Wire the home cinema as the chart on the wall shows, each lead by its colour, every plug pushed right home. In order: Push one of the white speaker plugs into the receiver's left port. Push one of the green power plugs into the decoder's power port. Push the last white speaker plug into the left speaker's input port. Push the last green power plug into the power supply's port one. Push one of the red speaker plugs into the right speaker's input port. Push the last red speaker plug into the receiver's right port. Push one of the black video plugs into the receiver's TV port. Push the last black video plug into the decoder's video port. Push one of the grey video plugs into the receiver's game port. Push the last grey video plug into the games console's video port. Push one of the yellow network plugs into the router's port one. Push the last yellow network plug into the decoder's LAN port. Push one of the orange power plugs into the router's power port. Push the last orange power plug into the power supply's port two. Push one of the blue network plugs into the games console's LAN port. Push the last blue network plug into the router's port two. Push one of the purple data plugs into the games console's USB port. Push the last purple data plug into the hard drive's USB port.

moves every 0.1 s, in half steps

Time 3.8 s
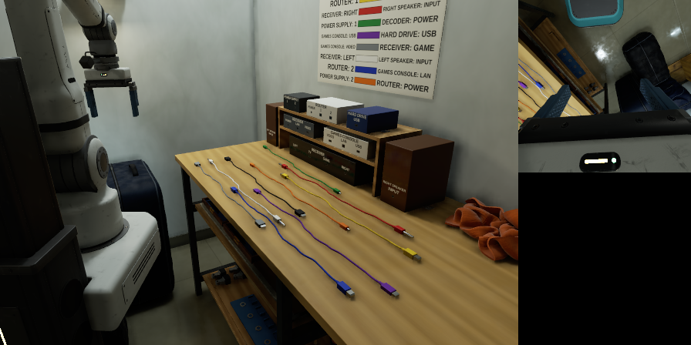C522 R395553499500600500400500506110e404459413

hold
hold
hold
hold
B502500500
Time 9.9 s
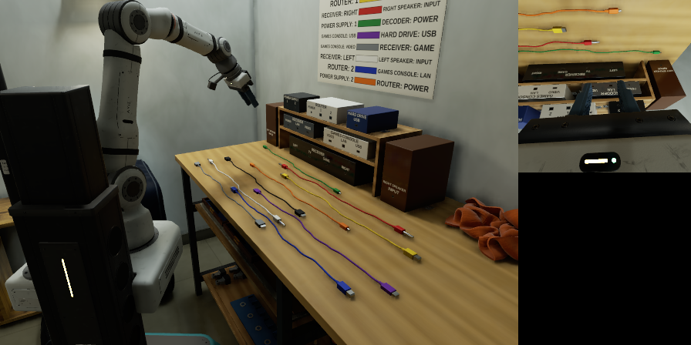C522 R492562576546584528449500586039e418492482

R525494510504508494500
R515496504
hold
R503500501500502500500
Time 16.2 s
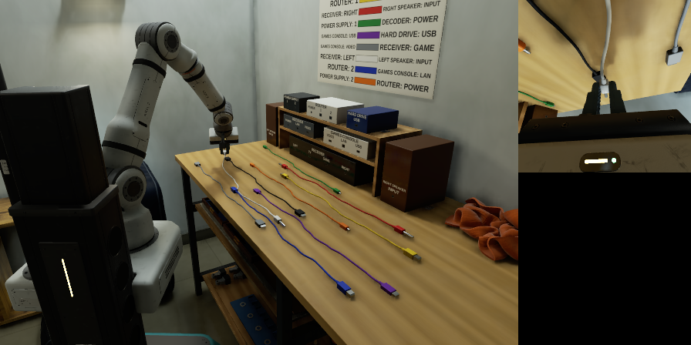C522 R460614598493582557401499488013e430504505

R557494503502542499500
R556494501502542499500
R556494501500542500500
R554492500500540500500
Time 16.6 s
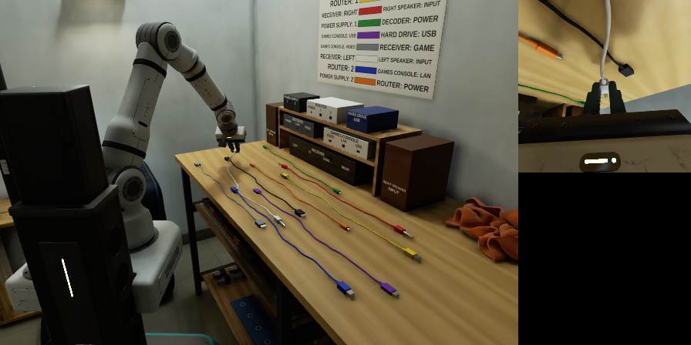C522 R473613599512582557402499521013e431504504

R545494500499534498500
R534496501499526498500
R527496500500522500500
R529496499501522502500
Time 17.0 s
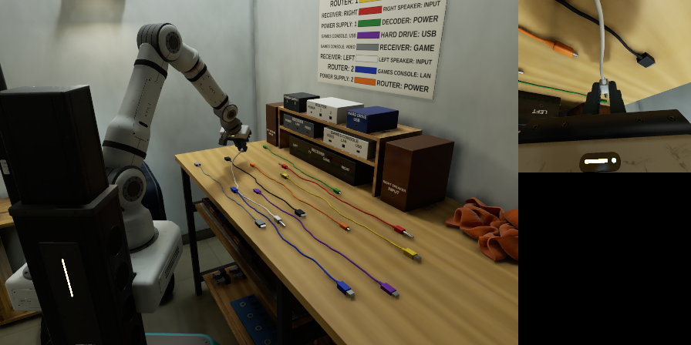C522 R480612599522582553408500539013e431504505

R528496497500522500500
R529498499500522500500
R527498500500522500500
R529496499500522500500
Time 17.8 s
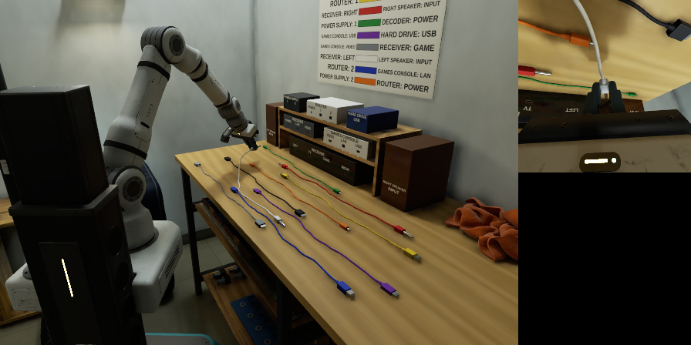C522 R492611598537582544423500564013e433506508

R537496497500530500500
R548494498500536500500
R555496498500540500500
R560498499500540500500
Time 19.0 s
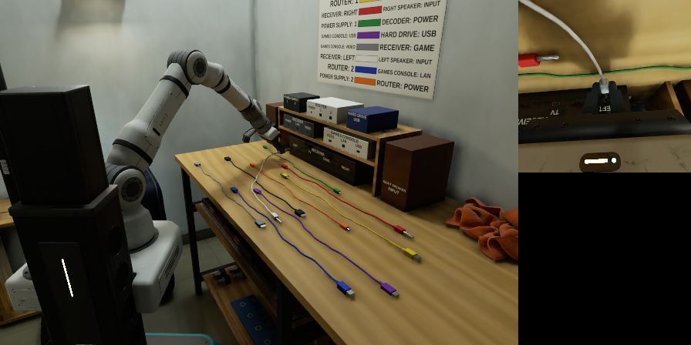C522 R521617604552581525456500590013e445522521

hold
hold
hold
R512498505
R522500509498502501500
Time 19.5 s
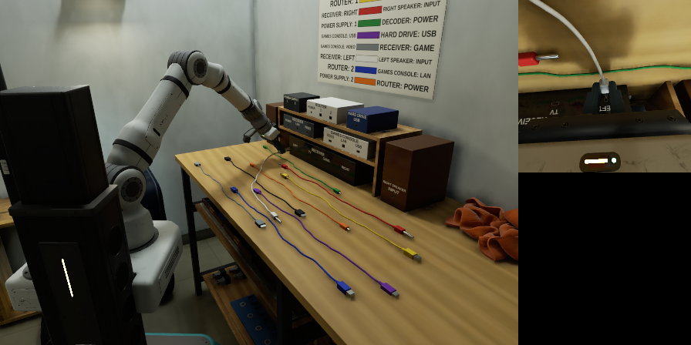C522 R521617604552581526456500590013e446523522

R528500511
R525500510
R521498510
R518500509
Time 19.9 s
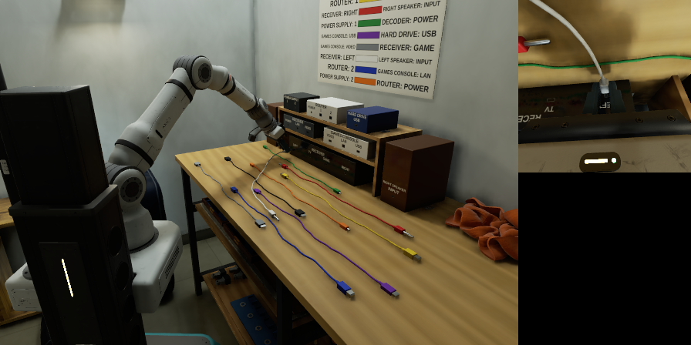C522 R526617606552582524457501590013e449526524

R512500505
hold
R503500501
hold
hold
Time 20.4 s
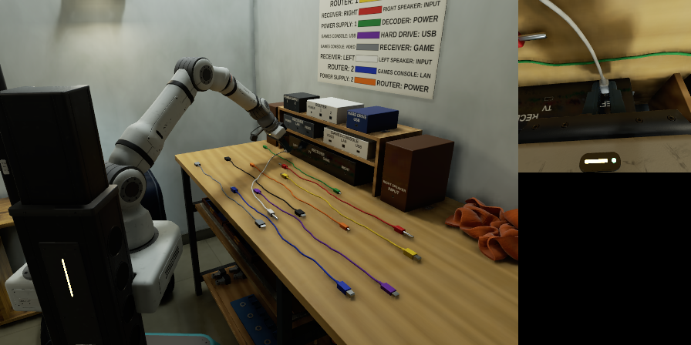C522 R528617607552582524457501590013e449527524

R512500505
R523500511
R533500517
R535502516502500499500
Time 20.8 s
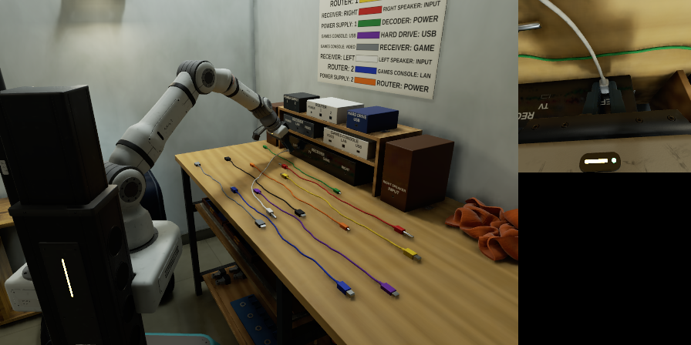C522 R530617608551583524457501590013e451530525

R532502515
hold
hold
R508500503
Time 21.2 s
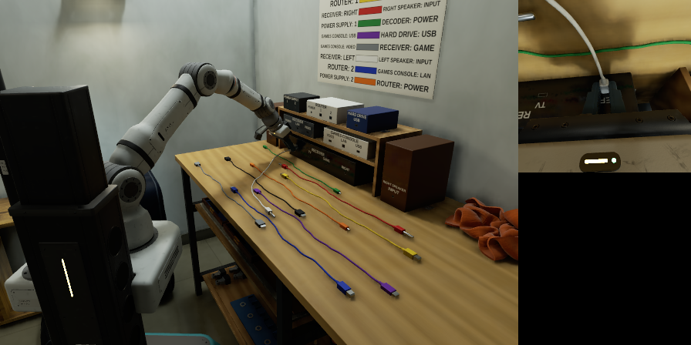C522 R532617609551583524457501590013e452532526

R499500498
R496500497
hold
hold
R497498499500500500515
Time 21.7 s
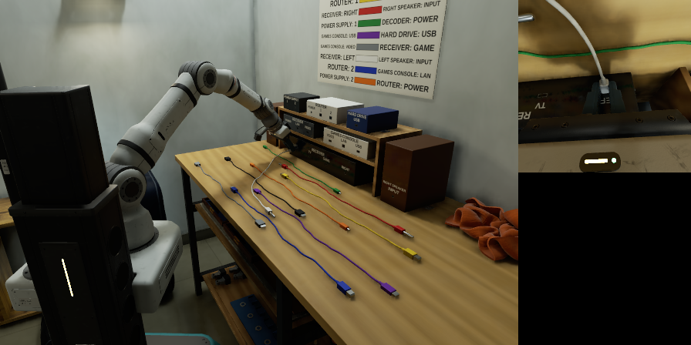C522 R532617609552582525457500590013e452530525

R500498500
hold
hold
hold
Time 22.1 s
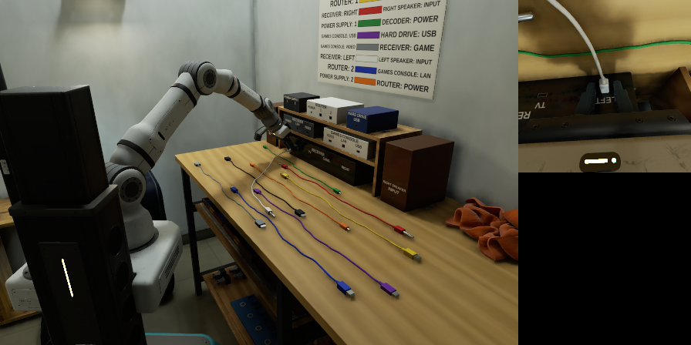C522 R532617609552582525457500590028e452530525

R486480494500500500505
R471460487500496500506
R454446480500482500500
R449450478498470501500
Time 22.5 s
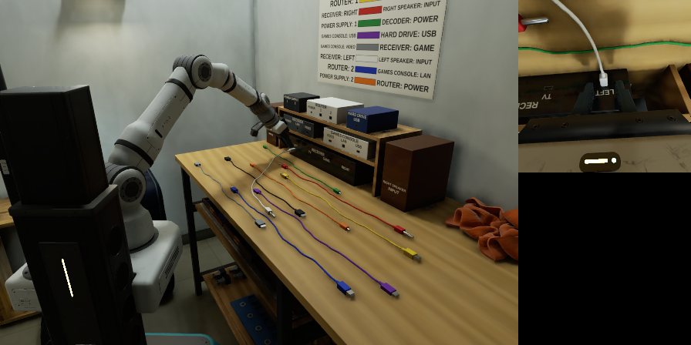C522 R528612607552581526455500589034e448524521

R447458484500462500500
R449466492500460500500
R454478507501460502500
R461486524499460503500
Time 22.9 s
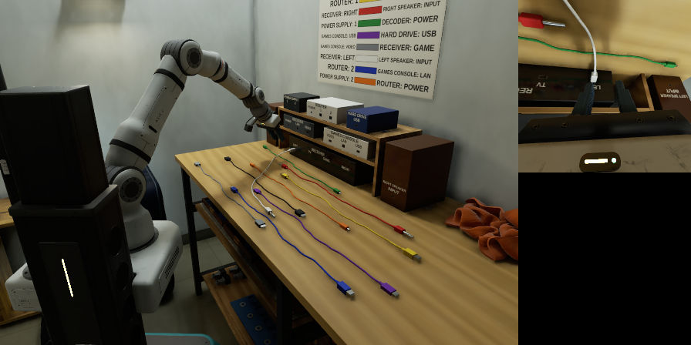C522 R518604605543582539433500574034e443514514

R467498541498458501500
R468506554500458500500
R470512562500458500500
R471512563500460500500
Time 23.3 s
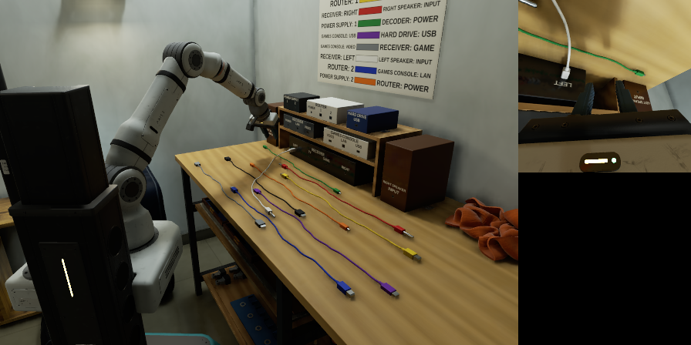C522 R511604614530582549415500552034e445517516

R472512565500460500500
R471512563502458499500
R471512563502458499500
R471512563500458500500
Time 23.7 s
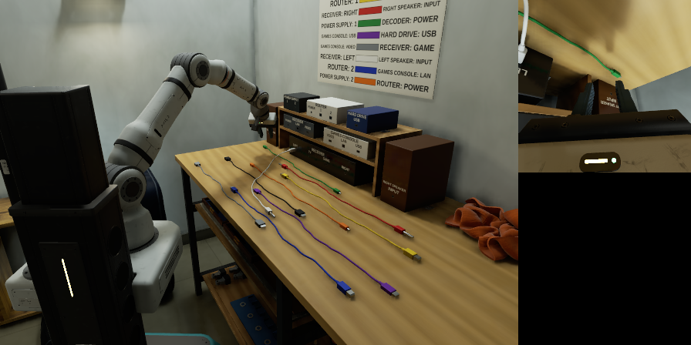C522 R505606627515582555403500525034e448525523

R471512563500460500500
R472512561500460500500
R476510550500464500500
R480508541501470502500
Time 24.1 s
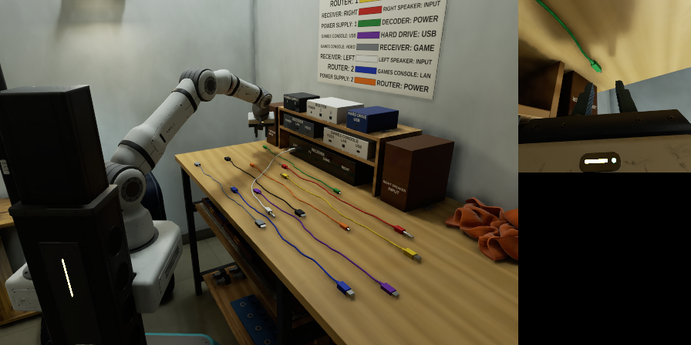C522 R499609639499582557400500497034e451537531

R486506531503480501500
R489504523502486499500
R493502512500492500500
R497500508500496500500
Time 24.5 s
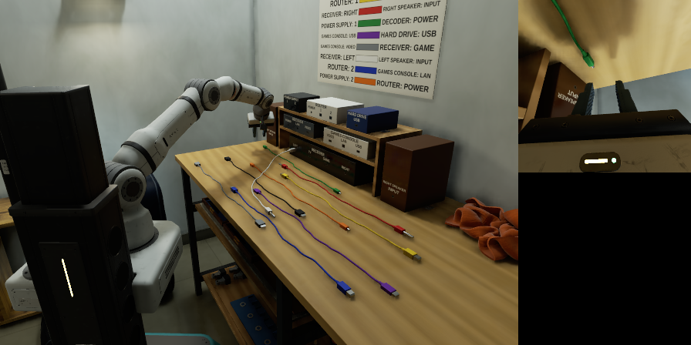C522 R496610646490582556401500483034e453545535

R499500503
hold
hold
hold
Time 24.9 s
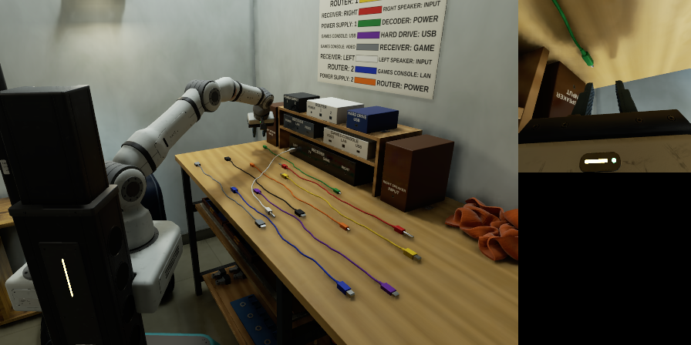C522 R496610646490582556402500482034e453545535

R508516498500506500513
R514536497500512500523
R516550496500514500500
R514550497500512500500
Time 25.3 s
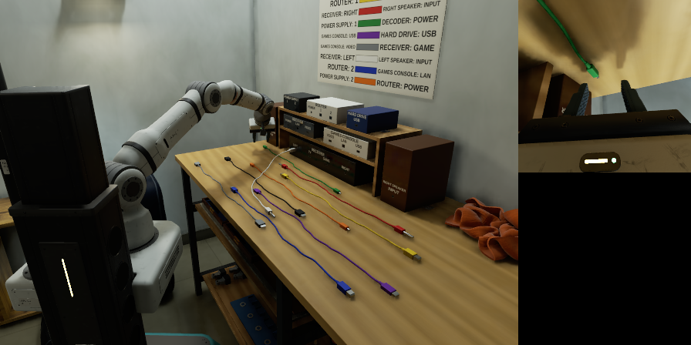C522 R498616646494582557401500489051e453546536

R510540497500508500500
R504530498
R499518498
R499510498
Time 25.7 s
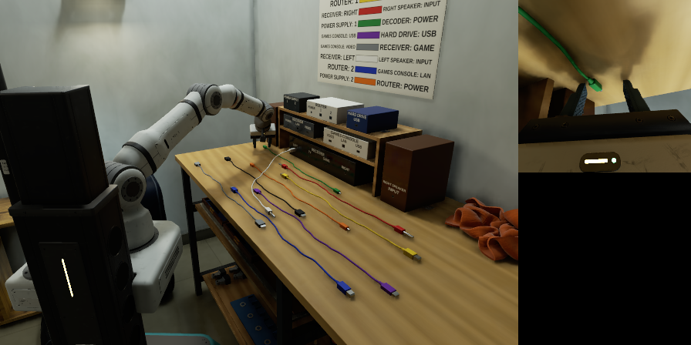C522 R499623645496582557400500492057e454548536

R500504500
hold
R500500500500500500460
R500498500500500500460
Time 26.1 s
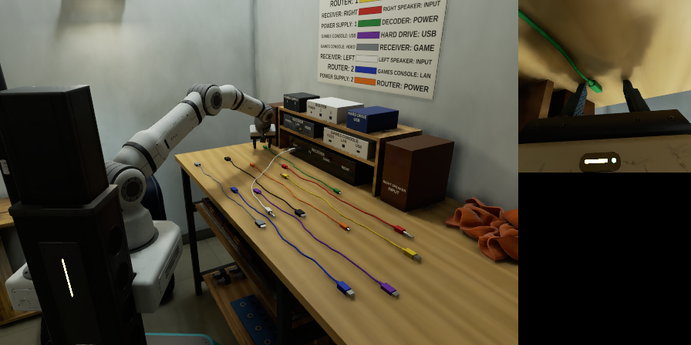C522 R499624645496582557400500492052e454549537

R500498500500500500460
R500498500500500500460
R500500500500500500461
hold
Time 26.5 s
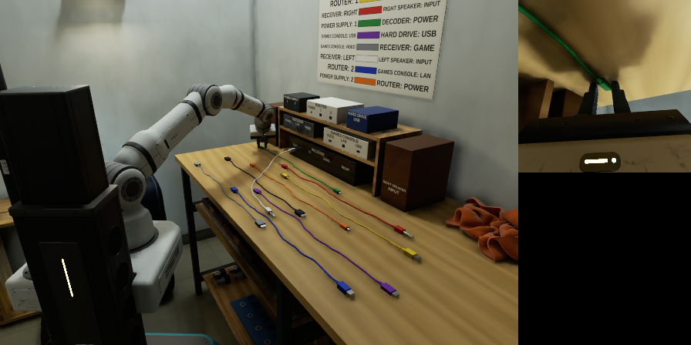C522 R500623645496582557400500492016e454549537

hold
hold
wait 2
R497476495
R495452489500504500500
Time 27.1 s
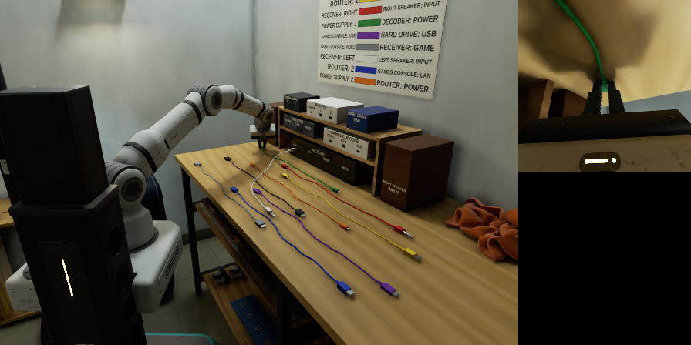C522 R500623645496582557400500492011e453548536

R498438479502516499500
R503444470500530500500
R507454465501536502500
R507460465500538500500
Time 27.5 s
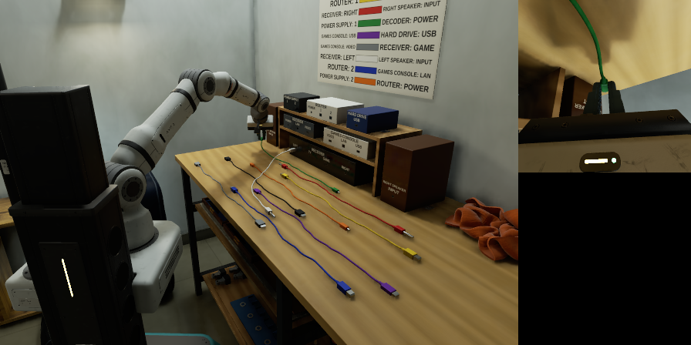C522 R500611640505582558400500510011e449535531

R510466466500538500500
R508464467500540500500
R509464464502540499500
R509464464502540499500
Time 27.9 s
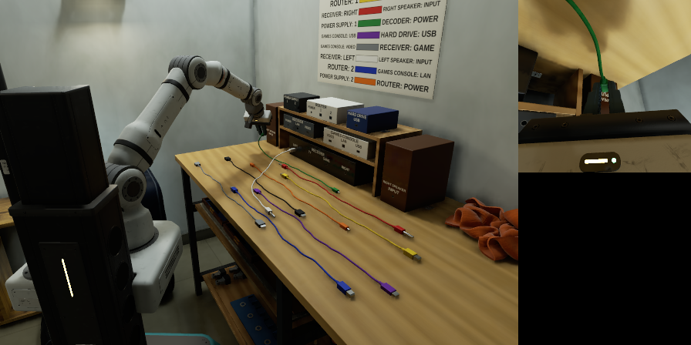C522 R501605634519581555406500533011e444525525

R509464464500540500500
R509464464500540500500
R507466465500540500500
R508466462500540500500
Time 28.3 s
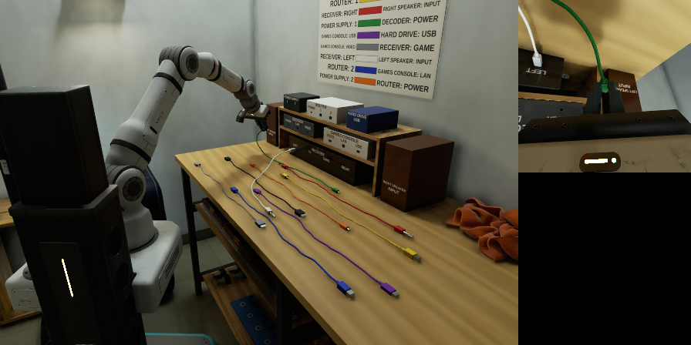C522 R503597626536581547420500561011e439518521

R508466462500540500500
R508464462500540500500
R509464464500540500500
R515470468500538500500
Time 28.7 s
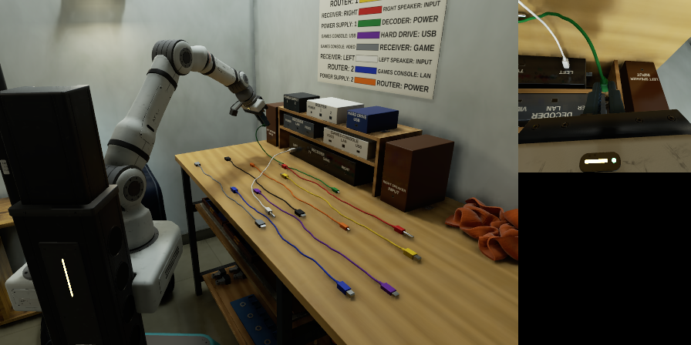C522 R505590618547581536440500580011e436514518

R530490480500532500500
R550508498499526498500
R555524513499516498500
R549526518
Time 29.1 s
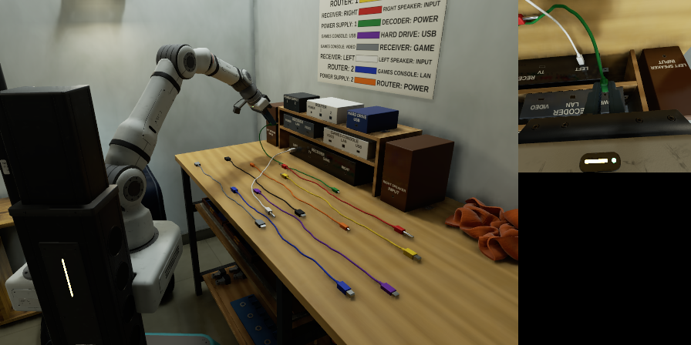C522 R513590617554580526456500590011e439519522

R534518514
R523508511
R512502507
R508500503
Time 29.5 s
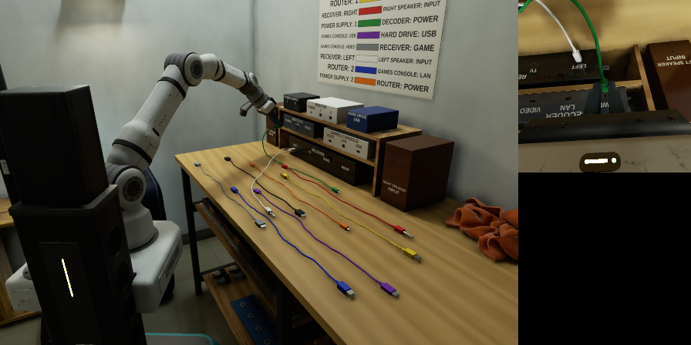C522 R519593619554580526456500590011e442524525

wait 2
R500500500
hold
R503500501
R511498504501500502500
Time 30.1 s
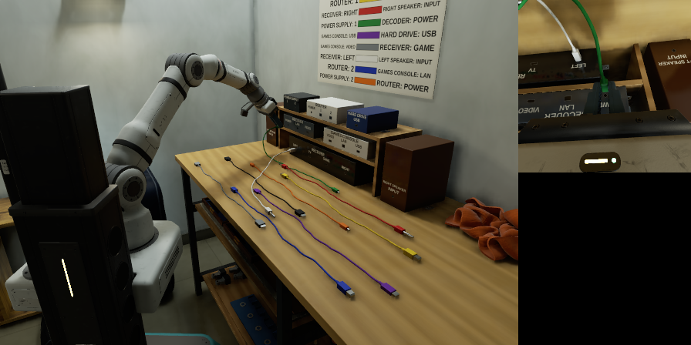C522 R519593619554580526456500590011e442524525

R521498507499502503500
R526498512
R523500511
R521500510
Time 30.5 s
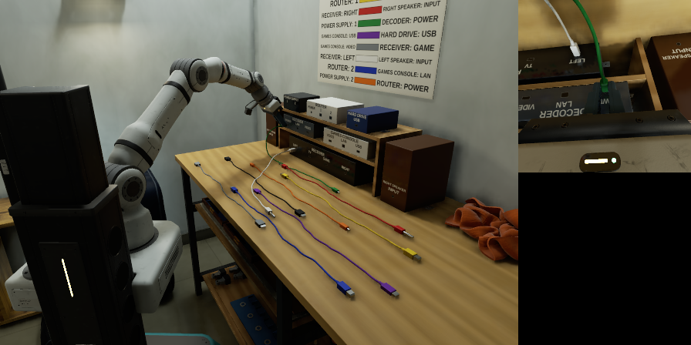C522 R524592621553581525457500590011e445528528

R523502511
hold
hold
hold
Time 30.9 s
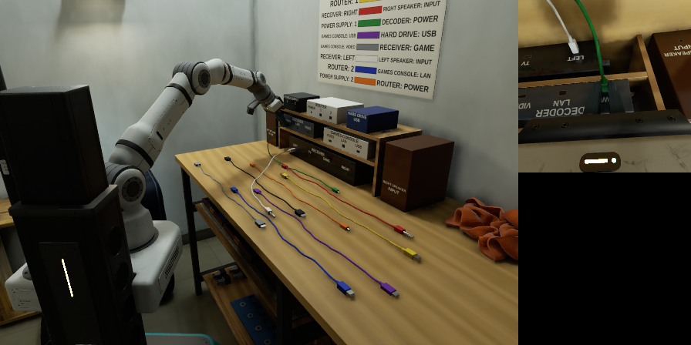C522 R525592622553581525457500590011e447531529

hold
R514502506
R518502509
R521502510
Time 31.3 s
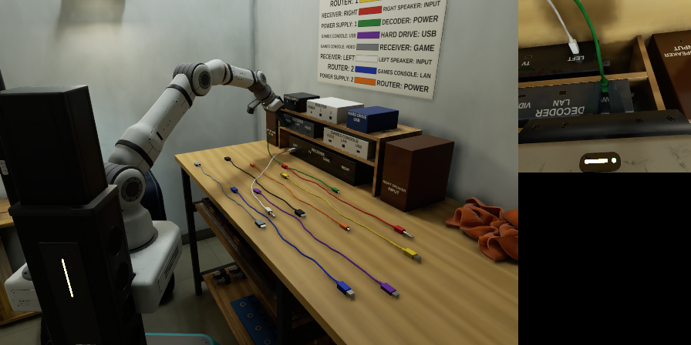C522 R525592622552582524457501590011e447532529

hold
hold
R514502506
R509502505
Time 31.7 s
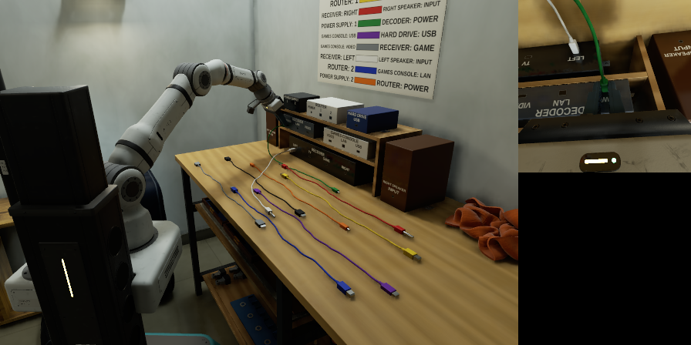C522 R525592622552582524457501590011e447532529

R503502501
R497502499
hold
R497500499
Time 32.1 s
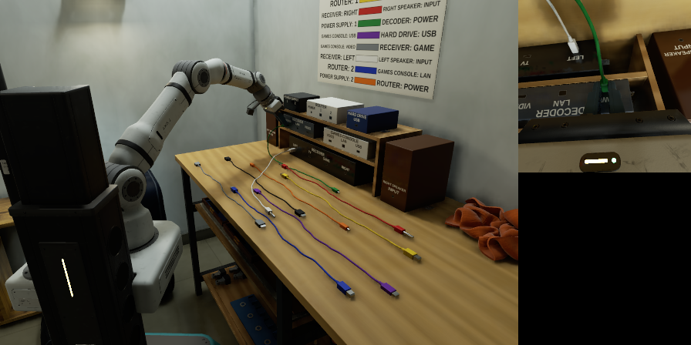C522 R525593622553581525457500590011e446530528

hold
hold
R497500499501500502515
R498500501
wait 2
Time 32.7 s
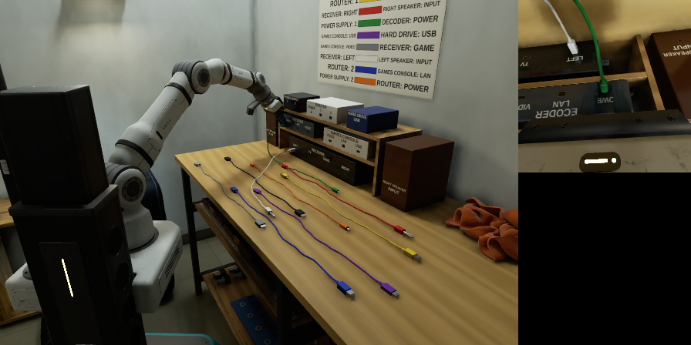C522 R525593622553581526457499590026e446530528

hold
hold
hold
R478468487500504500510
R453438472500510500500
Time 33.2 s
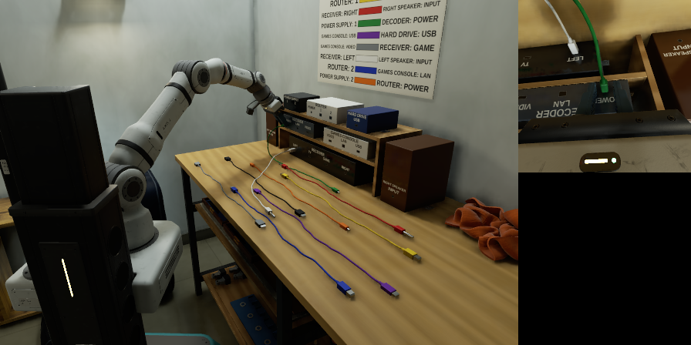C522 R525593622553581525457500590026e445528528

R430422454500522500500
R430438439498532501500
R448462417498538501500
R467478393498540501500
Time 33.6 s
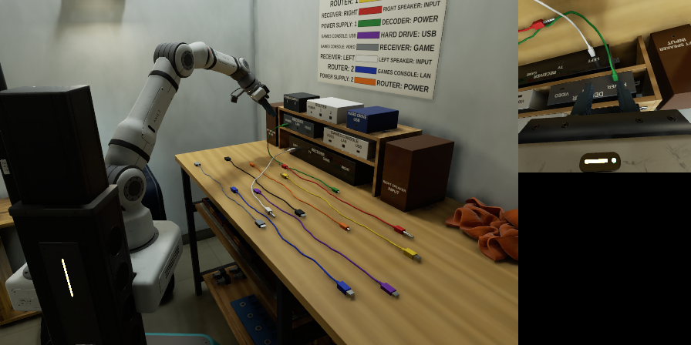C522 R512579612556581516473500596036e435515519

R484492378499540503500
R490498376499540503500
R492500372498540501500
R494502371500540500500
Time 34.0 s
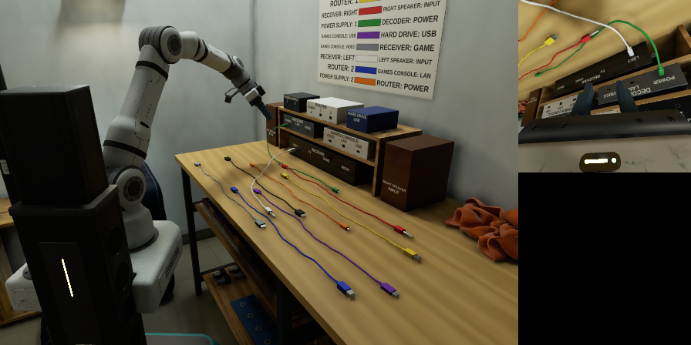C522 R508577585558581498503500600036e431505507

R494502371500540500500
R494500371498540501500
R492500372498540501500
R492502372499540503500
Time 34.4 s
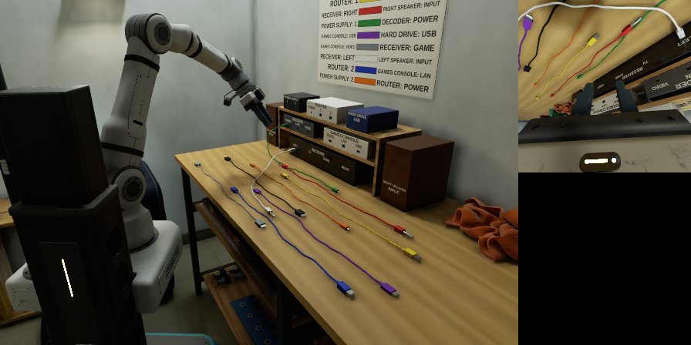C522 R507577559556581483530499595036e427498495

R492502372499538503500
R493502374498538501500
R491500373498540501500
R489502374500540500500
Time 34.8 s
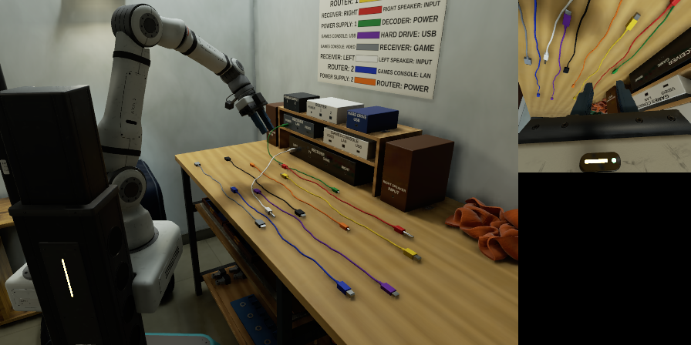C522 R505577534549581469554500584036e423494483

R489504374501540502500
R490510376498540501500
R491522377498542501500
R491536382498542501500
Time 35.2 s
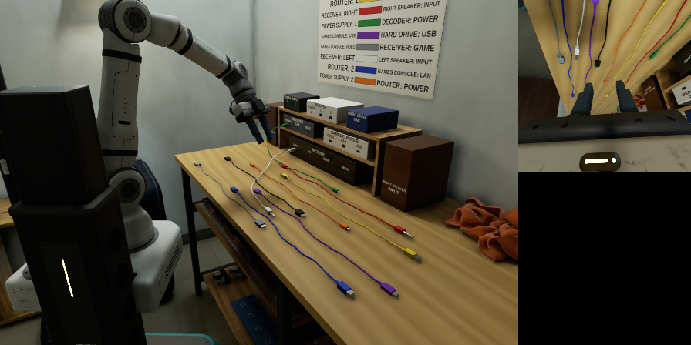C522 R503579509539582457575499566036e420491474

R491554391501542502500
R490570402500540500500
R492586421498534501500
R494588438498526501500
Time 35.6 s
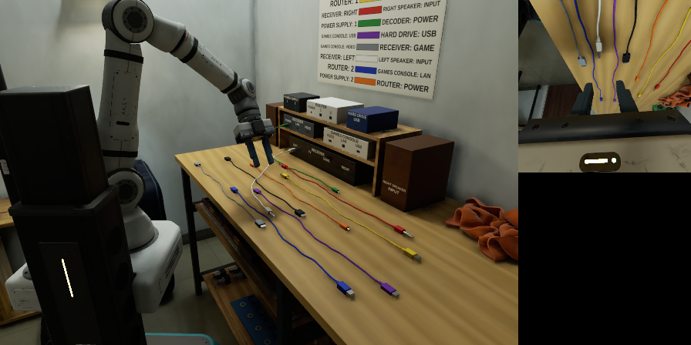C522 R501592489525582448590500544036e424492473

R497582463500516500500
R496568484500508500500
R498550496
R500536500
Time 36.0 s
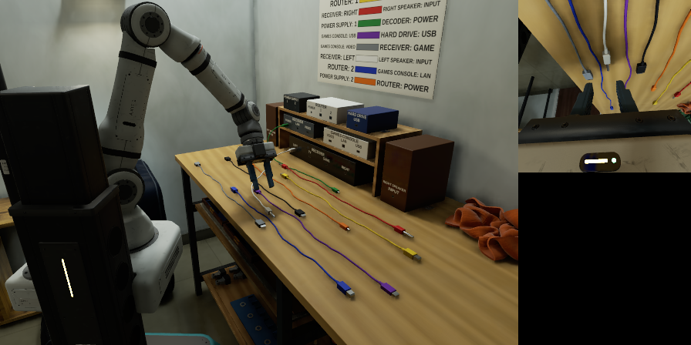C522 R500606484521582446593500537036e432494477

R500520500
R500512500
hold
hold
